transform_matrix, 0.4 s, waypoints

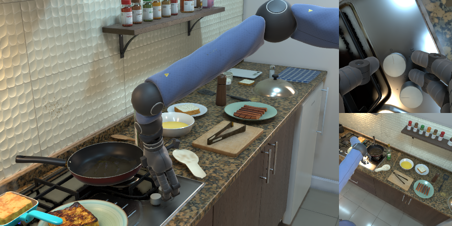R 927 -87 940, -4 -28 -96, -78 61 -15, 45, tips 0 -36 176, 15 33 178, -15 32 178. Base. Camera 491 946 1620, 35 -87 -36, -93 -37 -1
matrix: -0.627 -0.778 -0.036 0.927 -0.741 0.610 -0.281 -0.087 0.241 -0.149 -0.959 0.940; gripper: 0.045; thumb: 0.000 -0.036 0.176; index: 0.015 0.033 0.178; middle: -0.015 0.032 0.178
base: 0.000 0.000 0.000

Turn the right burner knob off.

matrix: -0.587 -0.809 -0.022 0.927 -0.773 0.569 -0.281 -0.088 0.240 -0.148 -0.959 0.940; gripper: 0.048; thumb: 0.000 -0.038 0.177; middle: -0.015 0.031 0.177
base: 0.000 0.000 -0.001
